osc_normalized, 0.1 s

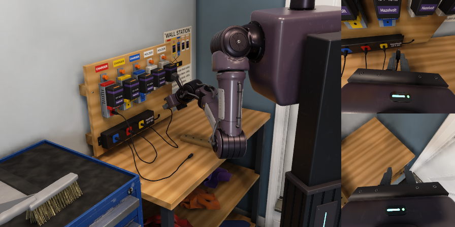R 489 -198 220, 65 -1 -76, 0 -100 1, 34. L 478 321 188, 77 30 -57, 37 -93 1, 11. Base. Camera -868 721 719, 89 -27 -37, -30 -95 -3

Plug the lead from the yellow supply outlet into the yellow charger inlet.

[0.000, 0.000, 0.000, 0.000, 0.000, 0.000, 0.38, -0.011, 0.139, 0.018, 0.001, -0.001, 0.075, 1.00, 0.000, 0.000, 0.000]
